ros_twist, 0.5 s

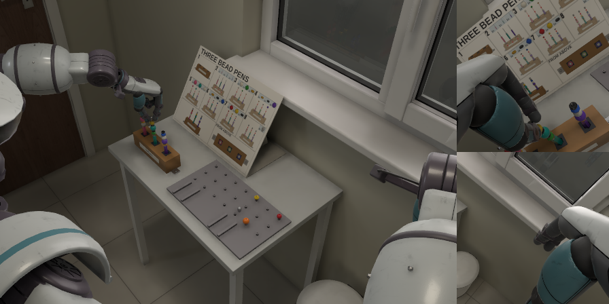R 594 -582 1175, -1 0 -100, 100 0 -1, 119, tips 21 -14 152, 30 130 154, 6 130 155. L 752 324 892, 4 -1 -100, -97 24 -4, 0, tips 18 -46 153, 27 -68 155, 9 -56 87. Base. Camera -16 -640 1823, 57 47 -67, 64 -77 0

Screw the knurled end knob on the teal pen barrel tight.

right_twist: {linear: {x: 0.000, y: 0.000, z: 0.000}, angular: {x: 0.00, y: 0.00, z: 0.00}}
right_gripper: {position: 0.119}
right_thumb: {thumb_x: 0.000, thumb_y: 0.000, thumb_z: 0.000}
right_index: {index_x: 0.000, index_y: 0.000, index_z: 0.000}
right_middle: {middle_x: 0.000, middle_y: 0.000, middle_z: 0.000}
left_twist: {linear: {x: 0.000, y: 0.000, z: 0.000}, angular: {x: 0.00, y: 0.00, z: 0.00}}
left_gripper: {position: 0.000}
left_thumb: {thumb_x: -0.012, thumb_y: 0.003, thumb_z: 0.003}
left_index: {index_x: 0.009, index_y: -0.005, index_z: 0.004}
left_middle: {middle_x: 0.000, middle_y: 0.000, middle_z: 0.000}
cmd_vel: {linear: {x: 0.000, y: 0.000}, angular: {z: 0.000}}
